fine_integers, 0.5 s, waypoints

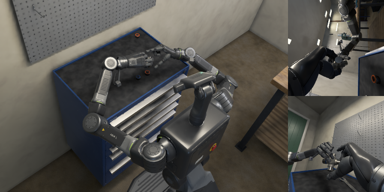R 455 -173 174, 21 91 -36, 48 23 85, 65, tips 15 -7 124, 15 101 125, 6 44 74, -10 40 66, -22 39 59. L 462 -141 170, 15 -88 -45, 79 39 -48, 27, tips 15 -25 124, 24 -66 125, 6 -67 125, -10 -43 56, -22 -42 51. Base. Camera -267 703 1248, 41 -48 -78, -68 -73 10
45482,-17291,17432,-8087,-23660,-17033,6493,1456,-739,12404,1478,10132,12496,598,4375,7423,-978,4017,6571,-2166,3900,5937,46233,-14147,17043,9143,20794,-11616,2688,1518,-2482,12441,2422,-6637,12541,602,-6703,12487,-1002,-4310,5577,-2187,-4178,5083,0,0,0

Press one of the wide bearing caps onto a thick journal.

47089,-21626,19017,-9277,-26975,-16718,6745,1463,-866,12407,1477,10304,12486,599,4377,7434,-978,4017,6578,-2145,3908,5887,47039,-15602,17181,8673,20962,-9709,1204,1631,-4531,11899,2273,-5656,12251,560,-5994,12257,-1034,-4252,5580,-2114,-4098,5164,5,-25,-2
